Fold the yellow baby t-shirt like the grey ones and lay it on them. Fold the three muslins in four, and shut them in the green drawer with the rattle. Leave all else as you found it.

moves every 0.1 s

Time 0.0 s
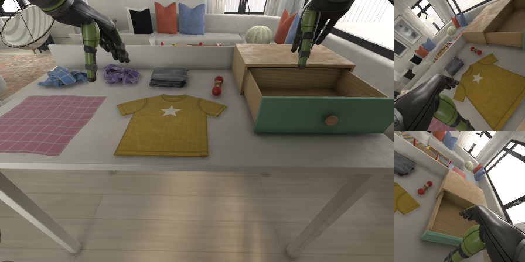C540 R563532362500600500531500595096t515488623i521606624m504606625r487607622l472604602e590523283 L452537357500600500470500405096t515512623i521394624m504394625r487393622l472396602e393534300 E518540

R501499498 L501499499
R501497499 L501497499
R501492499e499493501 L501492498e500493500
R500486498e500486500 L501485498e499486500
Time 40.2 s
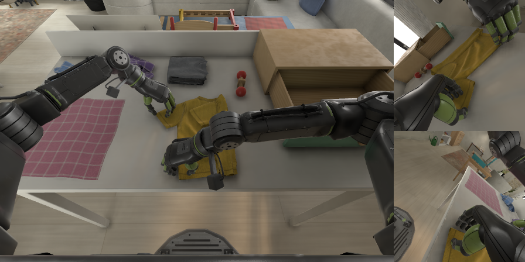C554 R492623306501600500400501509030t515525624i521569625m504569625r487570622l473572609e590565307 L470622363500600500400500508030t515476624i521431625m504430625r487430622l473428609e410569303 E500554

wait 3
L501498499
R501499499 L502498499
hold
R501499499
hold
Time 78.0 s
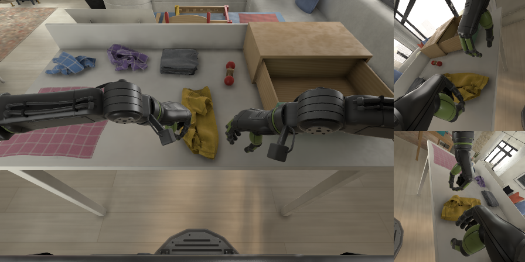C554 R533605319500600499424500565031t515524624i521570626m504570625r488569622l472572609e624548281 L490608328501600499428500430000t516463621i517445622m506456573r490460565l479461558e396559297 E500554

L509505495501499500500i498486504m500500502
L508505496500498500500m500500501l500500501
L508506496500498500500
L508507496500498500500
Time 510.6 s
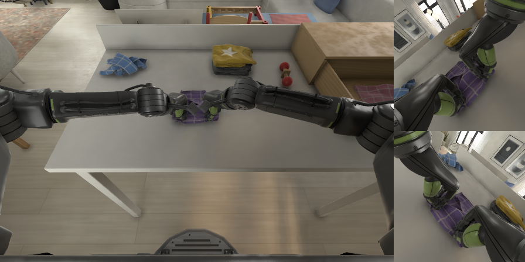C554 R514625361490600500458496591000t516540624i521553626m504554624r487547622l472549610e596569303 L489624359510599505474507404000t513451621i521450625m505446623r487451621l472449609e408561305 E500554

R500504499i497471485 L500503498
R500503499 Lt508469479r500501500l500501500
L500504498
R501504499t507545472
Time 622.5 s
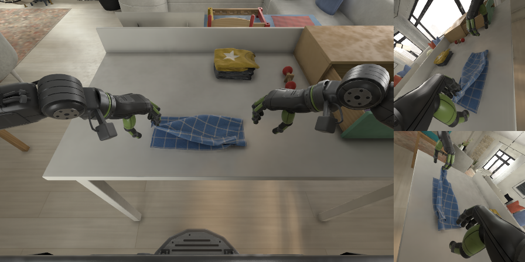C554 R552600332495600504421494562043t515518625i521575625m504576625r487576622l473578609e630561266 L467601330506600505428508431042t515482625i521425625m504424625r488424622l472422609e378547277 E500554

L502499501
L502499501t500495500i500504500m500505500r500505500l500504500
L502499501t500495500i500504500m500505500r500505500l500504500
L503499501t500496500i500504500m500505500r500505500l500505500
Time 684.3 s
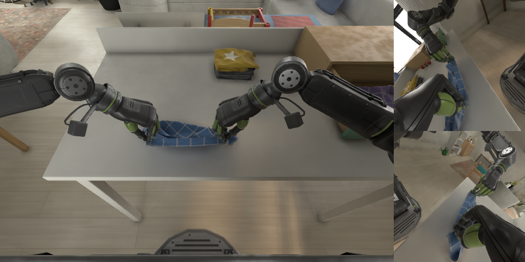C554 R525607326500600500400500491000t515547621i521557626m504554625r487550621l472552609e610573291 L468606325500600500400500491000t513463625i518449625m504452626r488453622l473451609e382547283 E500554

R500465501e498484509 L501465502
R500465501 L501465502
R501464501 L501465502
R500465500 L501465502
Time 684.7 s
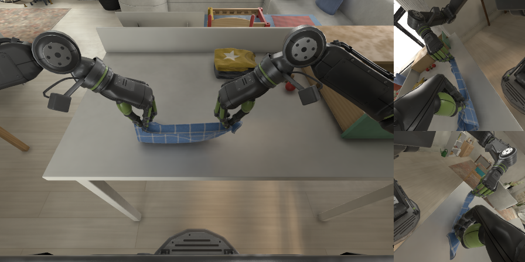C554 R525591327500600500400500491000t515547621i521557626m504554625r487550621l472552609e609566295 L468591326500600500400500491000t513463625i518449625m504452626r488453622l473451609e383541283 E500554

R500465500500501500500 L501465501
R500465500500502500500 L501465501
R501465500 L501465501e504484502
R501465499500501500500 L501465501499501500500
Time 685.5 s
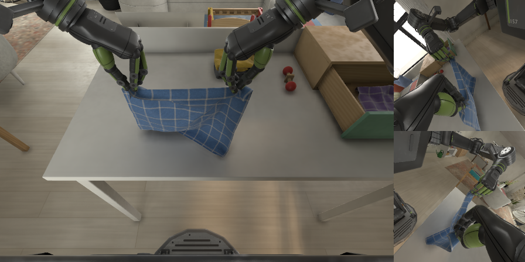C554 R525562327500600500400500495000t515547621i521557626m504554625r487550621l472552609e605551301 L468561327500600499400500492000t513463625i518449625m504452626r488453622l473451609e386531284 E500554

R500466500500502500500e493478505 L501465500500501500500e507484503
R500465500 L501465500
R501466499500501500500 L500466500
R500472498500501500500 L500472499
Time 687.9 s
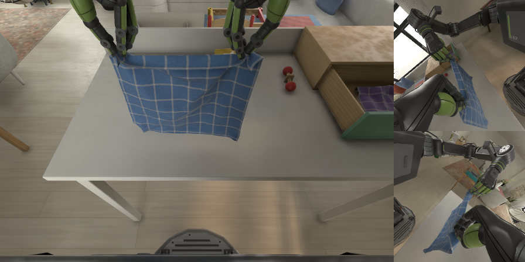C554 R525542328500600500400500499000t515547621i521557626m504554625r487550621l472552609e600540304 L468541328500600499400500492000t513463625i518449625m504452626r488453622l473451609e390522286 E500554

hold
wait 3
B500501497
B501506487
B502513472
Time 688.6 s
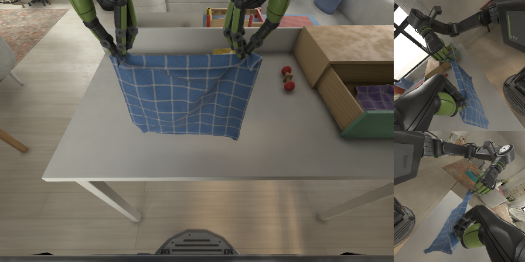C554 R525542328500600500400500499000t515547621i521557626m504554625r487550621l472552609e600540303 L468541328500600499400500492000t513463625i518449625m504452626r488453622l473451609e390522287 E500554

B504521456
R497499499 B506526444
B507530435
B507532432
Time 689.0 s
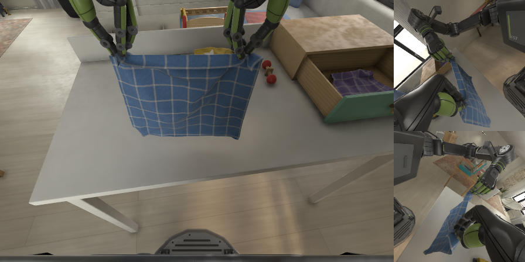C554 R525542328500600500400500499000t515547621i521557626m504554625r487550621l472552609e600540304 L468541328500600499400500492000t513463625i518449625m504452626r488453622l473451609e390522287 E500554

B506531433
L501499498501501500500 B506528439
B505523449
Ri499483493 B503517463
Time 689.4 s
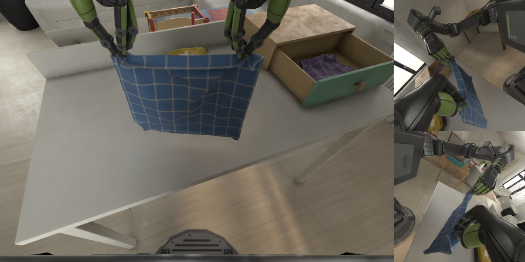C554 R525542328500600500400500499000t515547621i521557626m504553624r487550621l472552609e601540304 L468541328501600500400501493000t513463625i518449625m504452626r488453622l473451609e391522287 E500554

B502509479
hold
hold
hold
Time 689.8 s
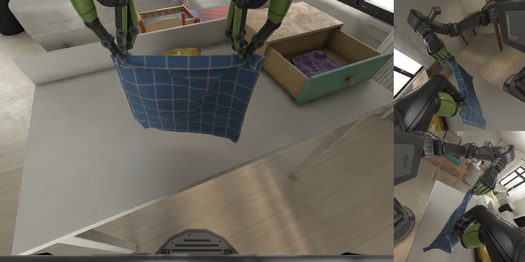C554 R525542328500600500400500499000t516547621i523556626m504553625r487550621l472552609e601540303 L469541328500600500400500493000t513463625i518449625m504452626r488453622l473451609e391522286 E500554

hold
hold
hold
hold
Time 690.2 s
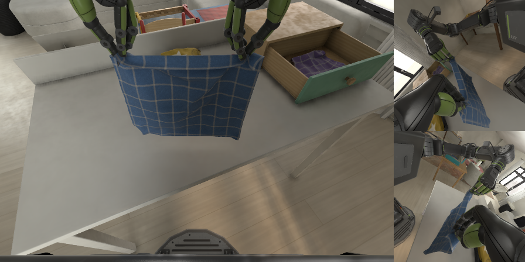C554 R525542328500600500400500499000t516547621i523556626m504553625r487550621l472552609e601540304 L468541328500600500400500493000t513463625i518449625m504452626r488453622l473451609e390522286 E500554

hold
hold
hold
hold
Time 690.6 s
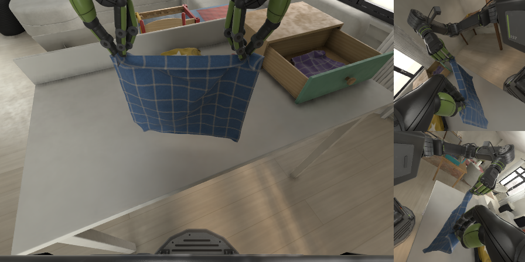C554 R525542328500600500400500499000t516547621i523556626m504553625r487550621l472552609e600540304 L468541328500600500400500493000t513463625i518449625m504452626r488453622l473451609e390522286 E500554

hold
hold
hold
hold
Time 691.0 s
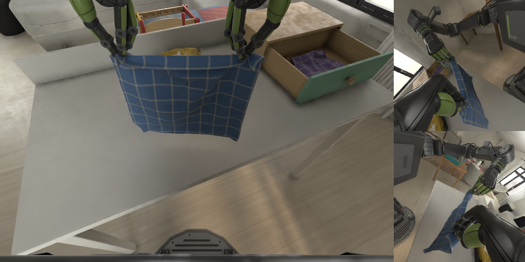C554 R525542328500600500400500499000t516547621i523556626m504553625r487550621l472552609e600540304 L468541328500600500400500493000t513463625i518449625m504452626r488453622l473451609e390522286 E500554

hold
hold
hold
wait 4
R500501492 L500501492
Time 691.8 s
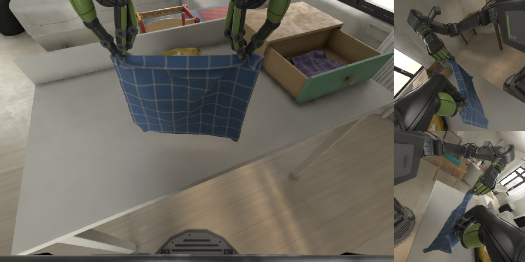C554 R525542328500600500400500499000t516547621i523556626m504553625r487550621l472552609e600540304 L468541328500600500400500493000t513463625i518449625m504452626r488453622l473451609e390522286 E500554

R500504485 L500504485
R501508480 L500507480
R501510479 L501510479
R500512485 L501513484
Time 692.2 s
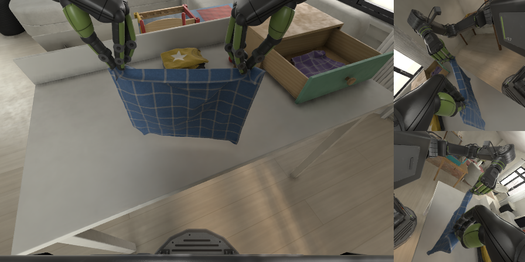C554 R525545321500600500400500499000t516547621i523556626m504553625r487550621l472552609e604542302 L468544321500600500400500493000t513463625i518449625m504452626r488453622l473451609e387524283 E500554

R500514493 L501515492
R501517501 L500517501
R501518508 L500518508
R500517513 L500517513
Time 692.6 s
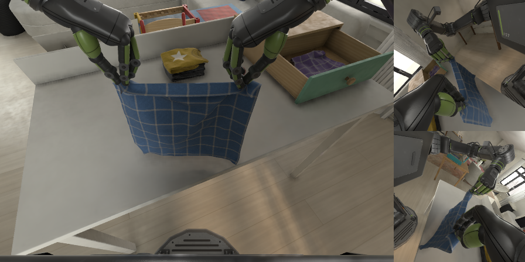C554 R525553321500600500400500499000t516547621i523556626m504553625r487550621l472552609e606547301 L468552321500600500400500493000t513463625i518449625m504452626r488453622l473451609e385528283 E500554

R500514515 L500514515e504502506
R500511517 L500511517
R501509518 L501508518
R501507519 L501508519
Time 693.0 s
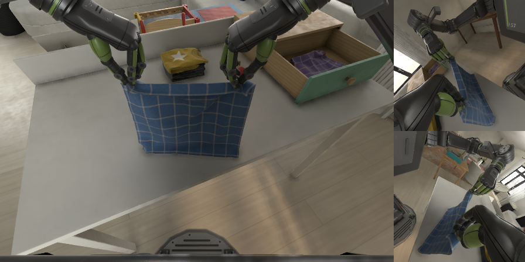C554 R525558327500600500400500499000t516547621i523556626m504553625r487550621l472552609e604550302 L468557327500600500400500493000t513463625i518449625m504452626r488453622l473451609e387529286 E500554

R500507521 L500507520
R500507521 L500507521
R500507520 L500507521
R500506520 L500506520
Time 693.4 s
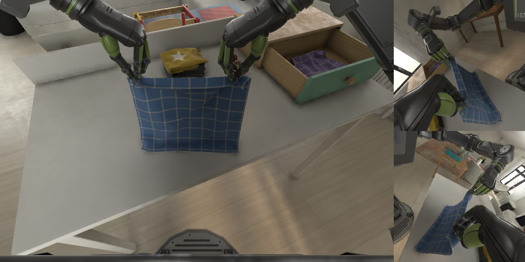C554 R525562338500600500400500499000t516547621i523556626m504553625r487550621l472552609e601551304 L468561338501600500400500493000t513463625i518449625m504452626r488453622l473451609e391531290 E500554

R500506520e492500505 L500506519
R500506520e492498505 L501506520
R501506520 L501506520
R501507519 L501507519
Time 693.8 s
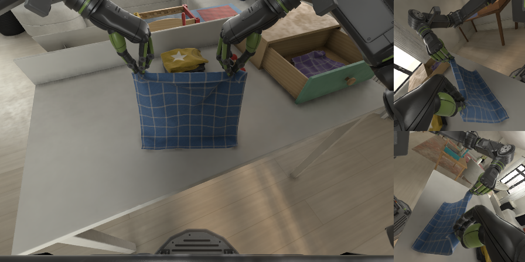C554 R525565347500600500400500499000t516547621i523556626m504553625r487550621l472552609e597551306 L468564347501600500400501493000t513463625i518449625m504452626r488453622l473451609e395533295 E500554

R500508519 L500507519e511500509
R500509518 L500508519
R500509517 L500509518
R500511517 L500511517
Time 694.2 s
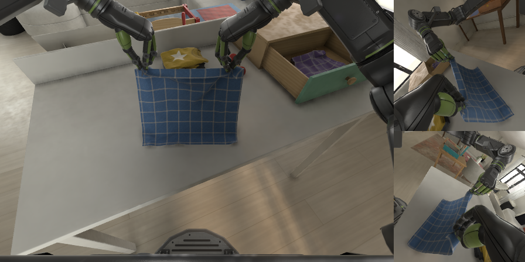C554 R525569356500600500400500499000t516547621i523556626m504553625r487550621l472552609e593552308 L468568356501600500400501493000t513463625i518449625m504452626r488453622l473451609e399533299 E500554

R500513517 L500513516
R501514516 L500514516
R500514515 L500514515
R500514514 L501514514
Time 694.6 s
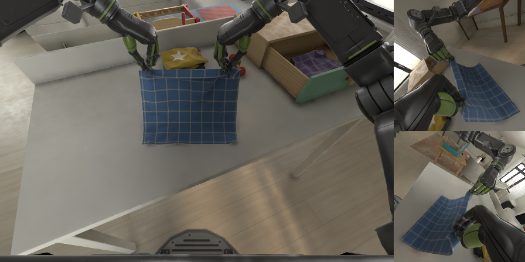C554 R525575363500600500400500499000t516547621i523556626m504553625r487550621l472552609e589554310 L468574363501600500400501493000t513463625i518449625m504452626r488453622l473451609e404537302 E500554

R500515514 L501515513
R501516513 L500516513
R500517512 L500517512
R500517511 L500517511
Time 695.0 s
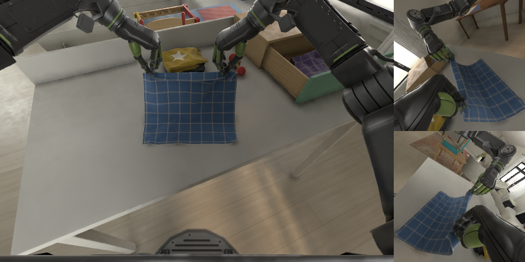C554 R525583370500600500400500499000t516547621i523556626m504553625r487550621l472552609e584556311 L468582370501600500400501493000t513463625i518449625m504452626r488453622l473451609e408541306 E500554

R500517509 L500517510
R500515507 L501514507e510505506
R500510504 L501510504
R500504501 L500504502501500501500
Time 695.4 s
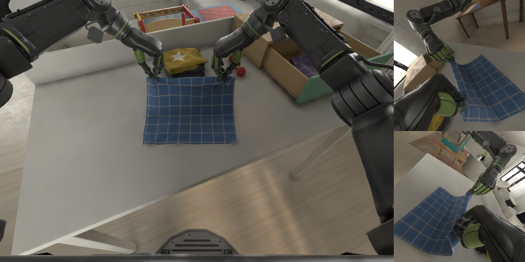C554 R525590373500600500400500499000t516547621i523556626m504553625r487550621l472552609e581558312 L469589373501600500400501493000t513463625i518449625m504452626r488453622l473451609e412544307 E500554

R501501499
hold
hold
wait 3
L501499498
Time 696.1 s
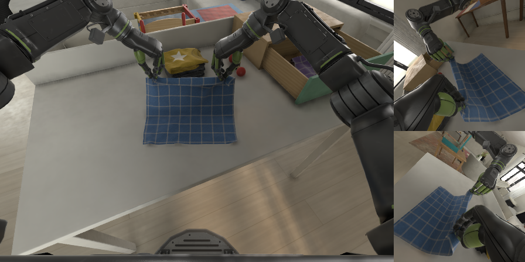C554 R525590374500600500400500499000t516547621i523556626m504553625r487550621l472552609e581558312 L468589374500600500400500493000t513462625i518449625m504452626r488453622l473451609e412544308 E500554

R500499498
R500501495 L500501494
R500503491 L500503490
R500506486 L500506486
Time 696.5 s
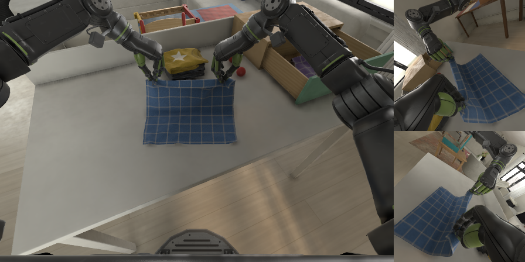C554 R525592371500600500400500499000t516547621i523556626m504553625r487550621l472552609e583560311 L468591371500600500400500493000t513462625i518449625m504452626r488453622l473451609e410544307 E500554

R500508483 L500509483500500499500
R500509482e514508493 L500511481
R500510482 L500511482
R500512483 L500511483
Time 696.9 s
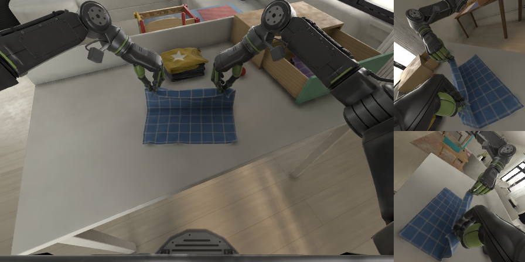C554 R525596364500600500400500499000t516547621i523556626m504553625r487550621l472552609e589563308 L468595364501600500400501493000t513462625i518449625m504452626r488453622l473451609e403547303 E500554

R500513484 L500512484e490503494
R501513484 L501513484e492503494
R501513484 L500513485e492503494
R501513485 L500514484e494506496
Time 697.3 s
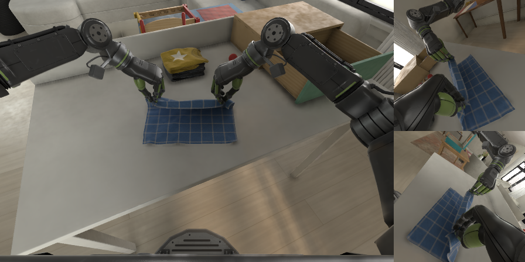C554 R525602358500600500400500499000t516547621i523556626m504553625r487550621l472552609e594568304 L468601358501600500400501493000t513462625i518449625m504452626r488453622l473451609e399548300 E500554

R500513485 L500513484
R500514485 L501514484
R500513485 L500513485
R500514484 L500513485
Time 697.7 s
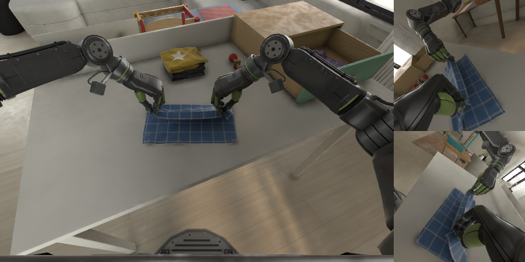C554 R525608352500600500400500499000t516547621i523556626m504553625r487550621l472552609e598571301 L468607352500600500400501493000t513462625i518449625m504452626r488453622l473451609e395550297 E500554

R500513485 L500513485
R501514485 L501513484
R501513485e507504492 L500513485
R500511487 L500511488
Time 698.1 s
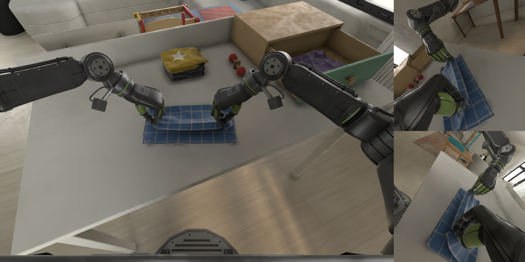C554 R525615346500600500400500499000t516547621i523556626m504553625r487550621l472552609e601575298 L468614346501600500400501493000t513462625i518449625m504452626r488453622l473451609e392553294 E500554

R500507492 L500507492
R500504495 L500504494
hold
hold
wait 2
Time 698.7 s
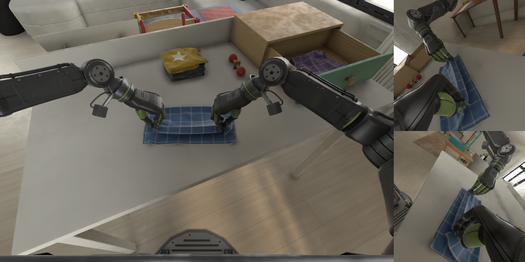C554 R525617344500600500400500499000t516547621i523556626m504553625r487550621l472552609e602576296 L468616344501600500400501493000t513462625i518449625m504452626r488453622l473451609e391554293 E500554

R500500495497500500500 L501500496497500500500
R500502491494500500500 L501502492494500500500
R500504489493500500500 L501503489492500500500
R500504489492500500500 L500504489491500500500
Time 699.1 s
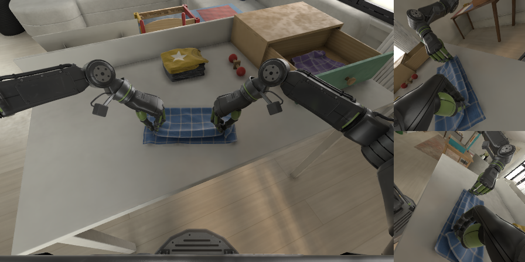C554 R525617342500600494400500499000t516547621i523556625m504553625r487550621l472552609e602577296 L468617342501600494400500493000t513462625i518449625m504452626r488453622l473451609e392554294 E500554

R500504489492500500500 L500504490492500500500
R500505490492500500500 L500504491493500499500
R501505493495500500500 L500505493495500499500
R500505496497500500500 L500505495497500500500
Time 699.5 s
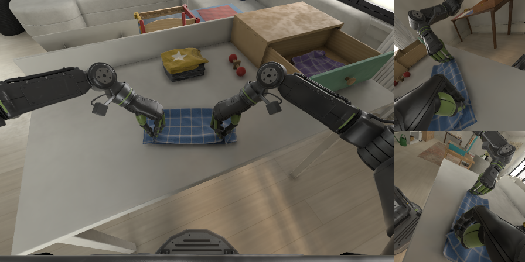C554 R525620337500598482400499499000t516547621i523556625m504553625r487550621l472552609e601578296 L468619337502598482400500493000t513462625i518449625m504452626r488453622l473451609e393556294 E500554

R500505498 L501505497500501500500
R500505499502500500500 L501505499502501500500
R501504500505500500500 L500504500504500501500
R501503500506500500500 L500503500506500501500
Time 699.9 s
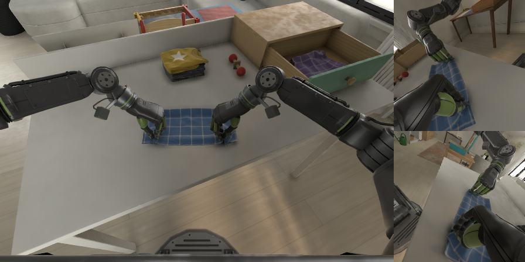C554 R525622337500599483400500499000t516547621i523556625m504553625r487550621l472552609e601579295 L468622337501599483400500494000t513462625i518449625m504452626r488453622l473451609e393557294 E500554

R501502499507500500500 L500502500507500500500
R500501499507500500500 L500501499507500500500e496495497
L500500499
R500499499502500500500 L500499499502500500500
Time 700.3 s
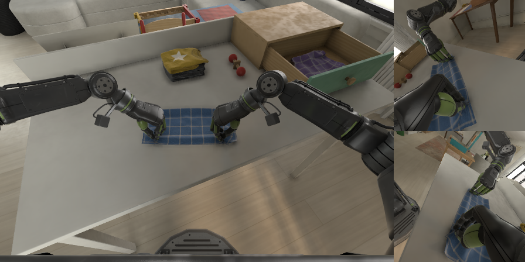C554 R525623338500600493400500498000t516547621i523556625m504553625r487550621l472552609e603579294 L468623338501600493400500494000t513462625i518449625m504452626r488453622l473451609e391556293 E500554

hold
hold
L501499499
hold
R500501500501500501500 L501500499502500500500
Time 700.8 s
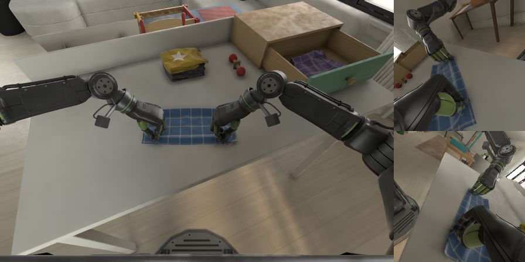C554 R525623338500600493400500498000t516547621i523556625m504553625r487550621l472552609e603579294 L468623338501600493400500493000t513462625i518449625m504452626r488453622l473451609e391556292 E500554

R501503500503500501500 L500502500504500499500
R501504500505501501500 L500503500505499499500
R500503500505501502500 L500502500504499499500
R500502499 L500501499502500500500
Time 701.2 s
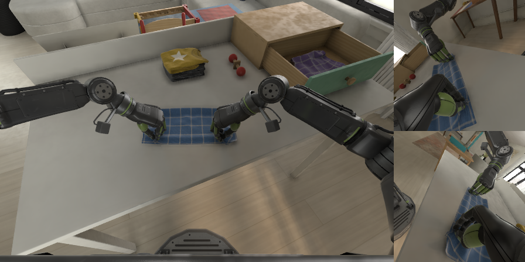C554 R525625338498600500400498499000t516547621i523556625m504553625r487550621l472552609e605581292 L468624338502600499400502493000t513463625i518449625m504452626r488453622l473451609e390557291 E500554

R500501499 L500500499501500500500
hold
L500499499
hold
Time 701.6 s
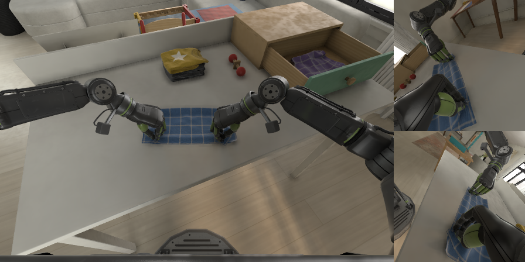C554 R525625338497600500400497499000t516547621i523556625m504554625r487550621l472552609e605581292 L468624338502600500400502492000t513463625i518449625m504452626r488453622l473451609e390557291 E500554

R501500499
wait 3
Ri497485494 Lt506467485l499499500
R501500499t501509495i497491496m500499498r500505501l500504500 L499499499t504478491i502508496m500501497r499493501l498494501
R502500499t500491501i498504499m500509500r500512501l499510501 L498499499t503500497i503489501m500487500r499486501l498485501
R503500499t500479503i499512500m500515501r500515500l500515500 L497499499t502516499i502479500m500477500r499476500l499476500
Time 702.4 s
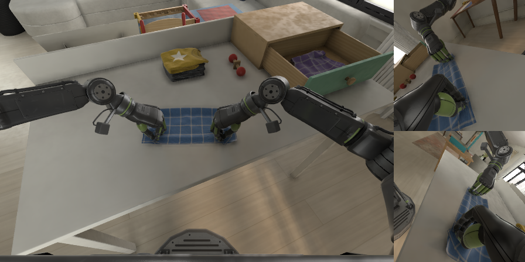C554 R525626338497600500400497499000t514546621i521557625m504556624r487555622l472556610e605581291 L468624338502600500400502493000t514461624i520447626m504448625r487446622l471445610e389557291 E500554

R503500499t501477504i500513500m500514501l500511500 L497499499t501520500i501482499m501480500r501482500l501482499
R503499499i500512500r500509499l501507499 L497499499i501485499m500486500r501491499
R503500499t500490501i500508500m500503500l501506500 L497499499t500507500r501495499l502494499
R503500499t500493501i500501500 L497499500i500497500m500498500l501496500
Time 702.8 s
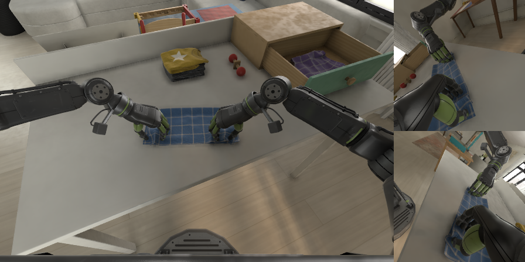C554 R526625338498600500400498499030t515526624i521572625m504570625r487568621l472569609e606581291 L466624338502600500400502493039t515480624i521427625m504426626r488429622l472426609e389557290 E500554

R503500499t500494501i500498501l500503500 L497499500r500497500
R503500499 L497499499
R503501499 L497499499t500499500
R503501499 L497499499
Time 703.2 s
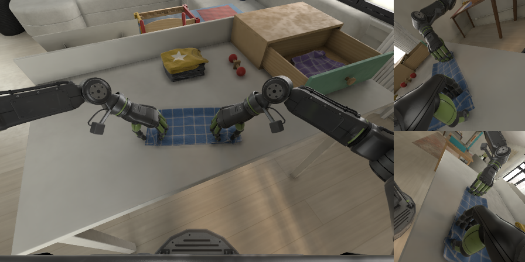C554 R527625338498600500400498499032t515523624i521570626m504570625r487569621l472572609e606581291 L465624339502600500400502493040t515481624i521426625m504426626r488426622l473423609e388557289 E500554

R504500499 L498499499
Rt500498500 L499500499
R502500499 L499500499
Rt500499500 L499500499
